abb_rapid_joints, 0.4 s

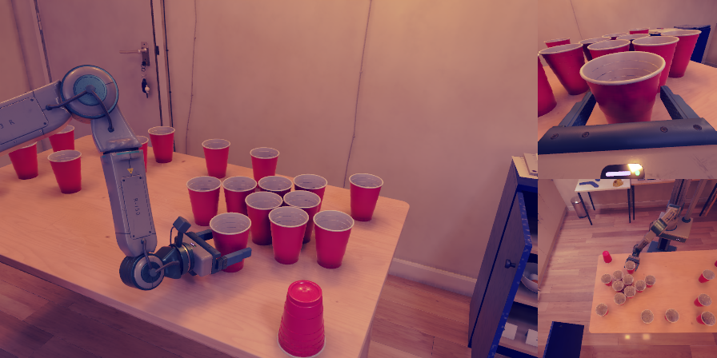R joints 6 67 -27 115 -19 -90 -156, 636 -201 64, 99 1 -13, 1 -100 -1, 98. Torso joints 485. Base. Camera 133 -866 620, 62 66 -43, 74 -67 3
MoveAbsJ [5.6,67.1,-26.9,115.1,-18.8,-89.9,-156.0], vmax, fine, tool0;
g_MoveTo 98.1;
Set_torso [484.7];
Set_base [0.0,0.0,0.0];

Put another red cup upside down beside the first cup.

MoveAbsJ [5.7,67.5,-26.6,114.1,-18.6,-89.3,-156.0], vmax, fine, tool0;
g_MoveTo 72.0;
Set_base [0.1,0.0,0.0];
